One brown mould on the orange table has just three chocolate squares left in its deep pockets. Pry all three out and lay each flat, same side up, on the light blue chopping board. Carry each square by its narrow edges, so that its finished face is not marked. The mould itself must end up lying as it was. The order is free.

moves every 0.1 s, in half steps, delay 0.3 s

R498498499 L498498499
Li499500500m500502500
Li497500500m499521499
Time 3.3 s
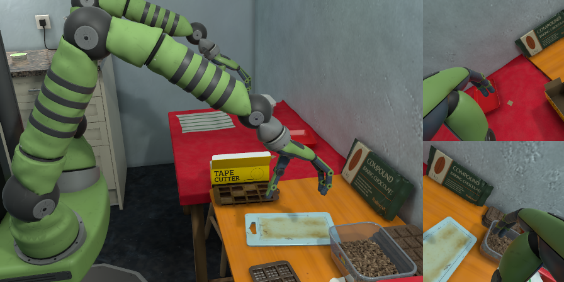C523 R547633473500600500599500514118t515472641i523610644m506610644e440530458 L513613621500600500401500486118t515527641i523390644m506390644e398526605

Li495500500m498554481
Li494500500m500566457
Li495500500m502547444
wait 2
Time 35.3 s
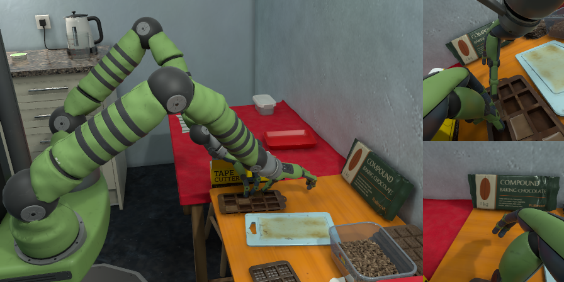C523 R557671544507585552600491501118t514464636i523610644m506610644e475563466 L524675545516597484402515491000t516470647i515444643m507468574e446550595

R490494472t500502501 L504500500t499501500m500500503
R493494480 Lt499501499i500496501m500499504
L500500500
L496494500i500495501
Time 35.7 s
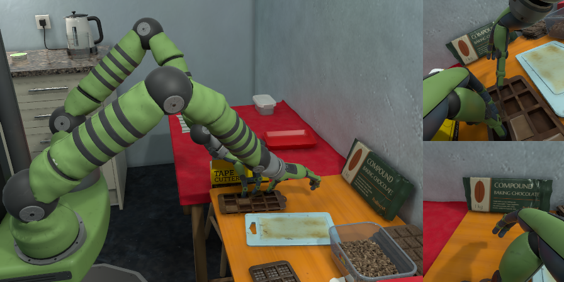C523 R557668538507585552600491501118t515471640i523610644m506610644e475561461 L524675545517597484402515491007t516478647i515442644m506469576e446551596

L492488499t499502499m500499503
L485478496m500499503
L478472491i500501500m500499503
L480476491i500502500m500498503
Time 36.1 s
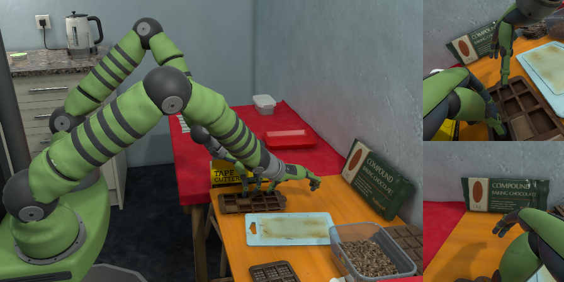C523 R557668536507585552600491501118t515472641i523610644m506610644e474560458 L524674545517597484402515491007t516476647i515438644m506468578e446551596

Li500502500m500498503
hold
hold
L510498502t499505499
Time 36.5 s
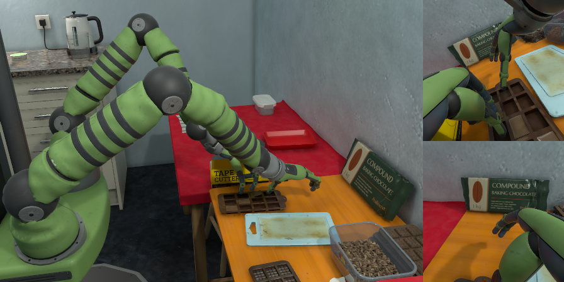C523 R557668536507585552600491501118t515472641i523610644m506610644e474560458 L521670544517597484402515491007t517475647i515438644m506467580e443548595

L523496503t499511498i500494499m500500502
L531496504t499516498i500489500
L532494507t499517498i500488500
L532494507m500499501
L530494506
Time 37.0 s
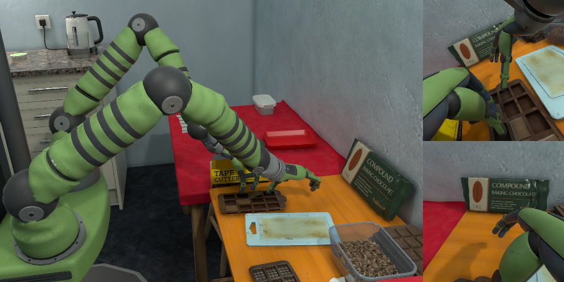C523 R557668536507585552600491501118t515472641i523610644m506610644e474560458 L523670544517597484402515491009t517476647i515437644m506467581e443548595

L531494504
L528496505
L523506503e515512491
L513518501
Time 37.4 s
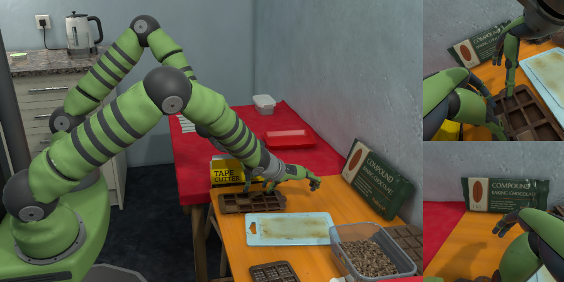C523 R557668536507585552600491501118t515472641i523610644m506610644e474560458 L529669545516597484402515491027t517488646i515426644m506467583e444549594

L504522500m500500499
L504518502
L506508501t499505499
L510502502t498505500m501500499
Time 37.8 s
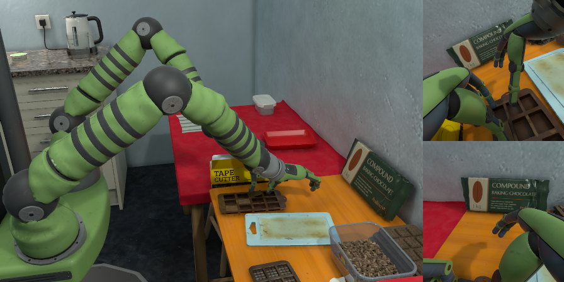C523 R557668536507585552600491501118t515472641i523610644m506610644e474560458 L534671546516597484402515491027t517489646i515426644m506466583e447551593

L511500500
L511500500t498503500
L508500501
L504500502t498499500
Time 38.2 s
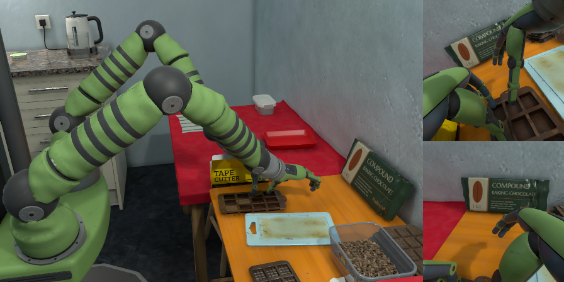C523 R557668536507585552600491501118t515472641i523610644m506610644e474560458 L535673546517597484402515491031t516492646i515426644m506467582e449553594

L496494500
L487488499t498496500
L472476490
L455470483t499498500i500503500e473470491
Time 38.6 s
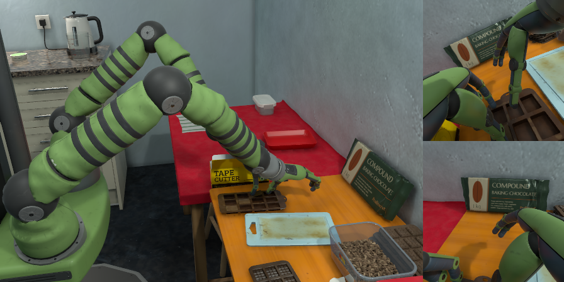C523 R557668536507585552600491501118t515472641i523610644m506610644e474560458 L537673546516597484402515491035t516497646i515426644m506467582e449554593

L441478475t499494501i500509500
L436494472t499488501i500512500
L434506472t499488501i500513500
L435508470t499489500i500506500
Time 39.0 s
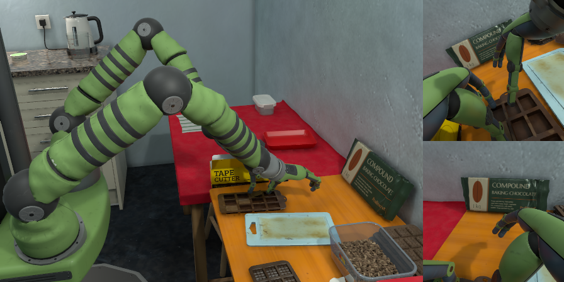C523 R557668536507585552600491501118t515472641i523610644m506610644e474560458 L532670545517597484402515491032t516493646i515426644m506466581e446550593

L435508470t499498500
L438508471t499498500i500504499m500501498e497492488
L458504482i500503500m500501500
L480500491t499496500
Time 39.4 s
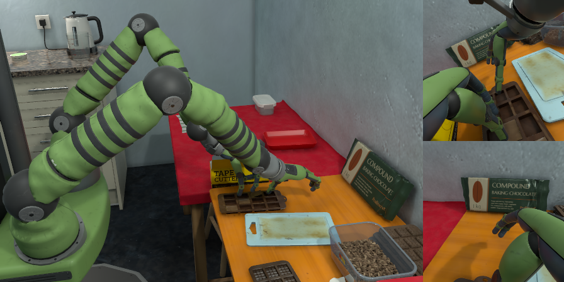C523 R557668536507585552600491501118t515472641i523610644m506610644e474561458 L521670540517597484402515491014t516482647i515440644m506465581e443547593

L494500498
hold
Lt498496500
hold
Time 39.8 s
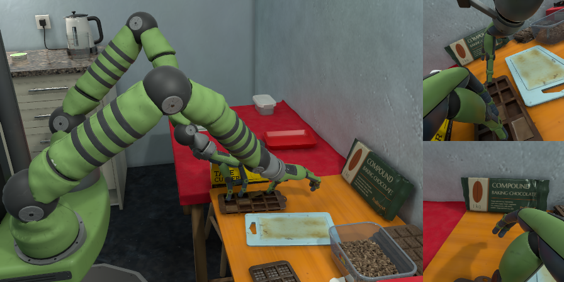C523 R557668536507585552600491501118t515472641i523610644m506610644e474560458 L512671536517597484402516491013t516482647i516443644m506465581e442546591

hold
R472508499 L500510500t499497499
R449516498 L501522498
R431522499 L501526498t499501500
R435520498 L500516500t499497500i500504499m500502499
R454512500 L497508501t499497499i500500499m500501501
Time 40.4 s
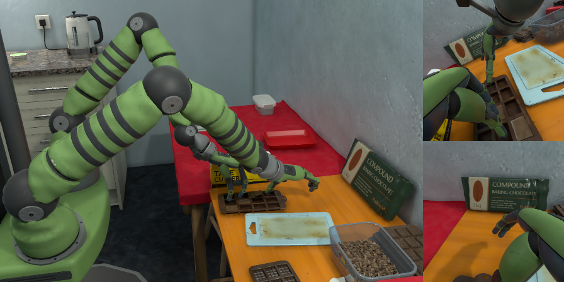C523 R554669536507585552600491501118t515472641i523610644m506610644e474560458 L512672536516597484402515491009t516478647i516443644m506465581e443546591

Lt499497499m500501501
L498500499i499498500
Lt499498499i499501501
Lt499495499i500503501
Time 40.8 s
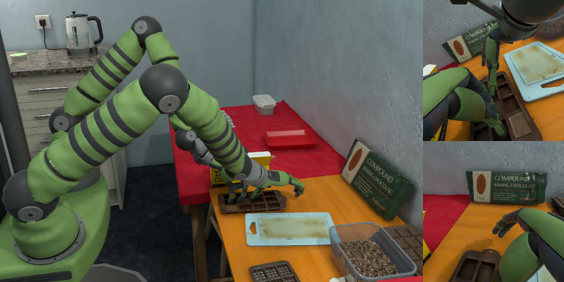C523 R544672536508585552600491501118t515472641i523610644m506610644e473559456 L513675536517597484402515491005t516475647i516444643m506465581e446549592

Lt499495498i500504500
Lt499495498i500505500
Lt499495498i500505500
Lt498497499i500505500
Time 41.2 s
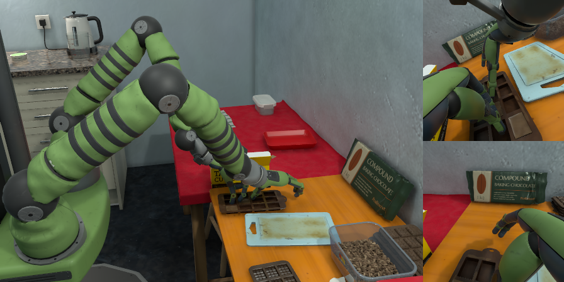C523 R544672536507585552600491501118t515472641i523610644m506610644e473559456 L513675536517597484402515491000t517470646i515445644m506466582e446549592

Lt498501499i500505500
Li500503500
Lt499495499i501504498m500500499
Lt499492499i501507497m500500497
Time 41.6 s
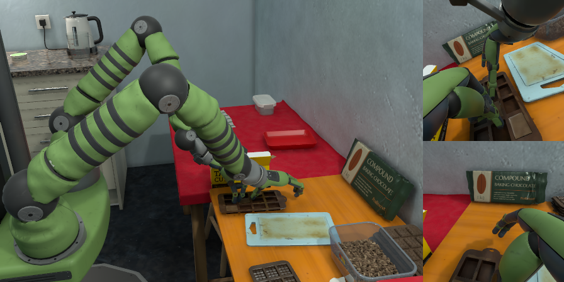C523 R544672536507585552600491501118t515472641i523610644m506610644e473559456 L513675535517597484402516491000t517463645i515449645m506466582e446549592

Li501507497m500500496
Li501508497m500500496
Lm500500496
Lm501500496
R498500499
R496504500 Lm500500496
R496508500
R496508500
R498506499 Lm500500496
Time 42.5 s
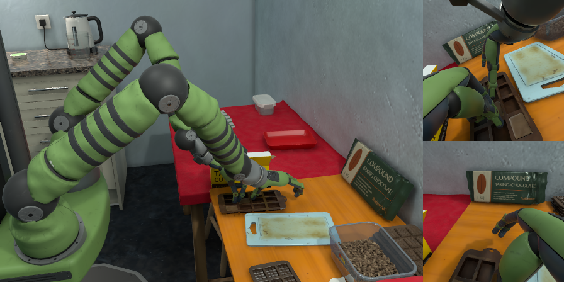C523 R544673536507585552600491501118t515472641i523610644m506610644e473559456 L513675536517597484402516491000t517462645i516450644m507466578e446549592

R496502500
R492502499
R489500500 Lm501500496
R489502500
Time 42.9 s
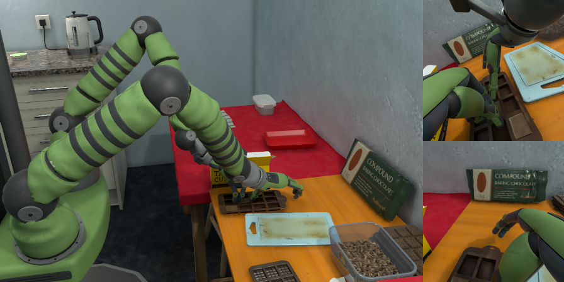C523 R544674536507585552600491501118t515472641i523610644m506610644e474560456 L513675536517597484402516491000t517462645i516450644m506466576e446549592

hold
R494500499
R493498501t499497499
R493496501t499496498
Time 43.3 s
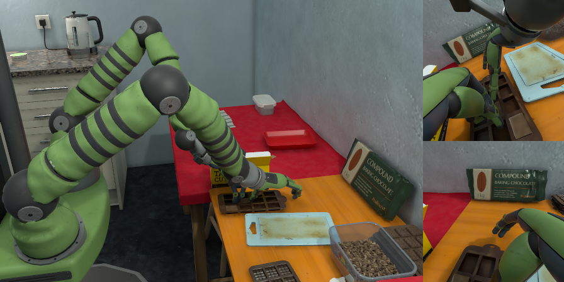C523 R543674536507585552600491501118t516475642i523610644m506610644e473559455 L513675536517597484402516491000t517462645i516450644m507466575e446549592

R493496501t499495498
R493494501t499494498
R493494501t500493497
R491492501 L498500499
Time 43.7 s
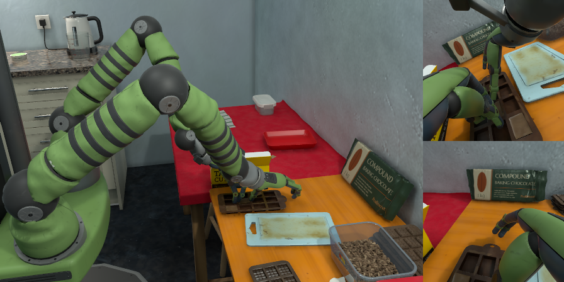C523 R542674536507585552600491501118t515476642i523610644m506610644e473559455 L513675536517597484402516491000t517462645i516450644m507466575e446549592

R491492501t500492496
R491490501t500491496 L498498499
R493490501 Li500507497
R493492501t499490496 L500496500
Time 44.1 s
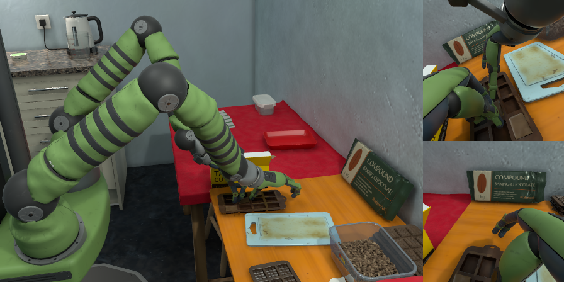C523 R542672535508585552600491500118t515476642i523610644m506610644e473558455 L513675535517597484402515491000t517462645i516450644m507466575e446549592

R493494501
Rt499491496
Lt499492499
Lt499491499i502508496m500500496
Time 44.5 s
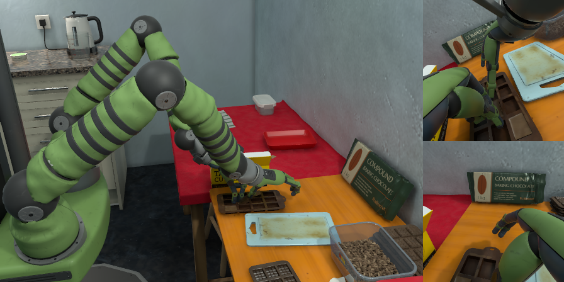C523 R541671535507585552600491500118t516473641i523610644m506610644e471557455 L512675535516597484402515491000t517462645i515450644m507466575e445549591

Lt499490499i502509496
Lt499493499i501506497
R497504501 Lt499492499i501507497
R502506501 Lt499491499i501508497m500500496
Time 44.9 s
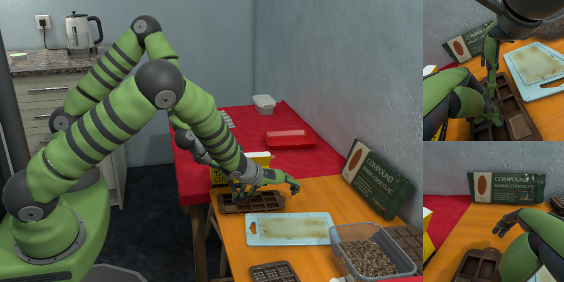C523 R541670535507585552600491500118t516472641i523610644m506610644e471556455 L512675535516597484402515491000t517462645i515451643m507466574e445549592

R508506501 Lt499490499i501509497
R514502497t498494497 Li501509496m500500497
R517492490 L499494502t498496500i500504497m500500499
R515484480t499498499 L494488499t498508501i500495499m500500503
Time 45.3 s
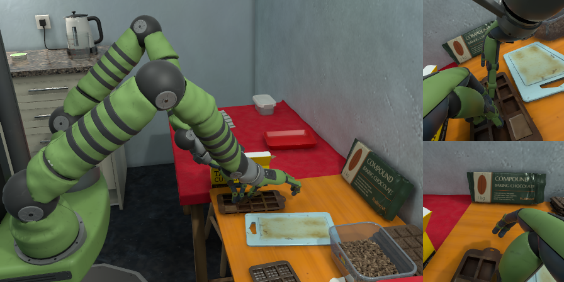C523 R542671536507585552600491500118t516471640i523610644m506610644e471557455 L512675535516597484402515491000t517462645i516451644m506466573e445549592

R499480462t500503502 L481478490t498517501i499488500m500499505
R478486449t501506503 L466472477t499517501i500489501m500499505
R461494455 L459478469501500503500m500499505
R452500475500498500500 L456492466499500506500t499506500e489484474
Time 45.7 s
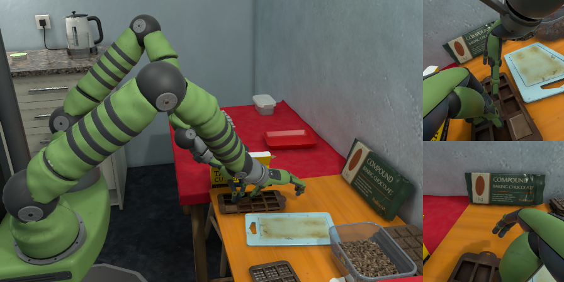C523 R545670533507585552600491501118t514466638i523610644m506610644e472557454 L512673535517597484402515491000t516465646i516448643m506467575e445548592

R450504490 L456502466499502508500m500500503
R453504493t500501500 L457504469499502508500t499502499
R467502495 L470502478
Lm500499502
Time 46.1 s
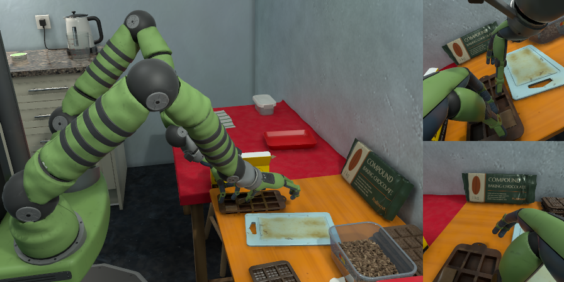C523 R538669526507585552600491501118t515472641i523610644m506610644e469554447 L505670530514598483401513491011t516479647i515438644m506467579e441545589

R496500500
hold
hold
hold
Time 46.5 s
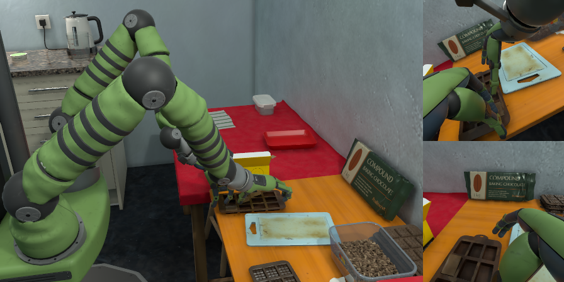C523 R533670525507585552600491501118t515473641i523610644m506610644e468553445 L500671526512598483401510492009t516477647i515438644m506467580e441544586

hold
hold
Lm500499502
Lt499504498
hold
Lt499504498
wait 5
R499504502 L502510501
R498508504 L504520502
R499512506 L504524502
R499512506 L499516502
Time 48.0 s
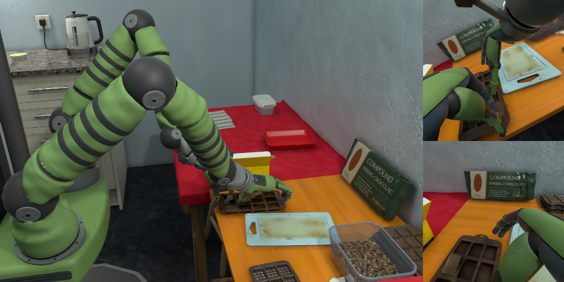C523 R533670525507585552600491501118t515473641i523610644m506610644e468553446 L500671526511598483401510492007t517474646i515438644m506466581e441544586

hold
R499504502
hold
L500500500t499498498i500503500
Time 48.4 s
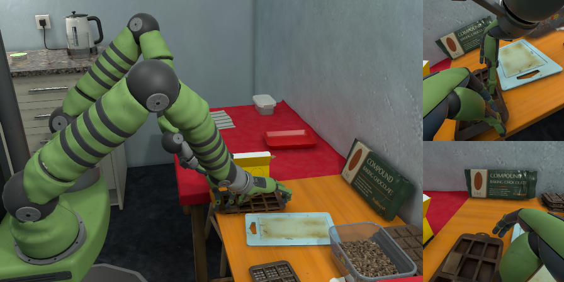C523 R533672527507585552600491502118t515473641i523610644m506610644e469554446 L501675526511598483401510492007t517474646i515438644m506466581e444547586

Lt499496498i500505500
Lt499496498
Lt499502498i500505500
Li500505500
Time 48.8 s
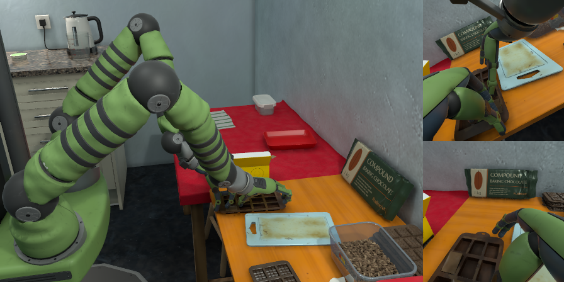C523 R533673527507585552600491502118t515473641i523610644m506610644e470555447 L501675526512598483401510492003t517471646i515439644m506466582e444547586

Lt499498499i500503499
Lt498493498i500506497m500500497
Lt499489498i501510495
Li501512496m500500497
Lt499491499m500500496
Li501512496m501500496
